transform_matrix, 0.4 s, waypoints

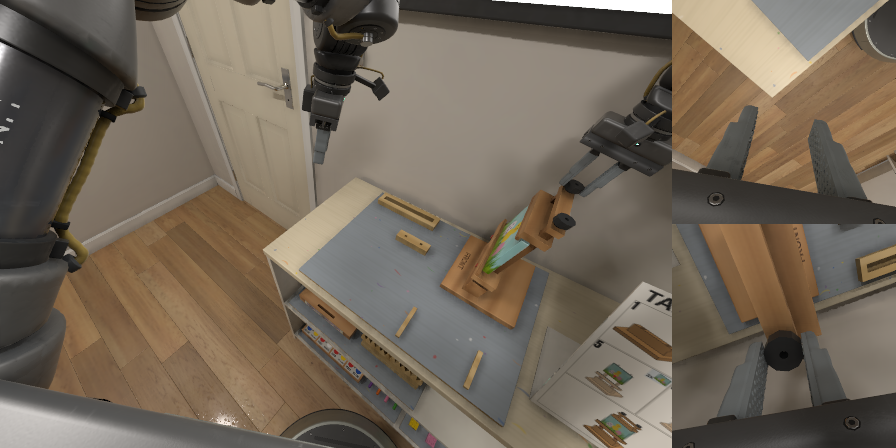R 596 -394 1070, 9 15 -98, 57 80 18, 29. L 581 114 1106, -4 19 -98, -100 -4 3, 43. Camera 129 12 1381, 68 11 -73, 15 -99 0
right matrix: -0.817 0.570 0.087 0.596 0.576 0.803 0.153 -0.394 0.018 0.175 -0.984 1.070; gripper: 0.029
left matrix: 0.035 -0.999 -0.040 0.581 -0.982 -0.042 0.187 0.114 -0.188 0.032 -0.982 1.106; gripper: 0.043

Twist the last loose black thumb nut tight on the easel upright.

right matrix: -0.836 0.542 0.080 0.596 0.548 0.822 0.156 -0.394 0.019 0.175 -0.984 1.070; gripper: 0.041
left matrix: 0.034 -0.999 -0.040 0.581 -0.982 -0.041 0.187 0.113 -0.188 0.033 -0.982 1.106
